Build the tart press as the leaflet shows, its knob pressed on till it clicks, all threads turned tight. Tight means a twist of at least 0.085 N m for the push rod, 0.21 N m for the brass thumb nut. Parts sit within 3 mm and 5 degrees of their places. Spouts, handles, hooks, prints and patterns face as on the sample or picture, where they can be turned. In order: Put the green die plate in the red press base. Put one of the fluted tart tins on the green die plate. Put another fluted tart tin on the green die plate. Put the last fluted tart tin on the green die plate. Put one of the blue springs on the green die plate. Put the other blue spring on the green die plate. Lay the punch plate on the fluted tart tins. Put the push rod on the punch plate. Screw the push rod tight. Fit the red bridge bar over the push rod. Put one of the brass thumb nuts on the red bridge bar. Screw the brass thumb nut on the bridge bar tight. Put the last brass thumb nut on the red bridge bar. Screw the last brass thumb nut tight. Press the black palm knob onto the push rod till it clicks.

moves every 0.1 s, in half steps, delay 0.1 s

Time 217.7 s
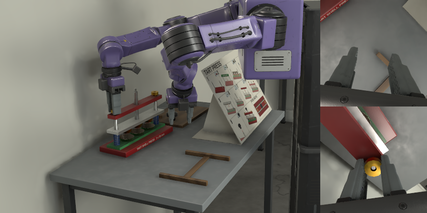C518 R457649684501600500550500413025e514589746 L512656675494591542599500514050e513570576

R502500502500492500510
R502500502500454500500
R502500502500410500500
R500500500500378500500
R500498500500366500500
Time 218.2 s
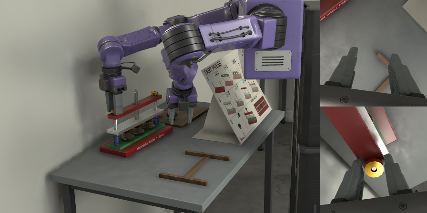C518 R457649685501600500568500426035e513588746 L512656675494591542599500514050e513570576

R500498500500364500500
R500498500500362500500
R500500500500362500500
R500500500500364500500
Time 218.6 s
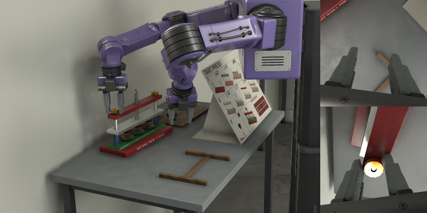C518 R457649685501600501600499499035e513584746 L512656675494591542599500514050e513570576

R500500500500364500500
R500500500500364500500
R500500500500364500500
R500498500500364500500
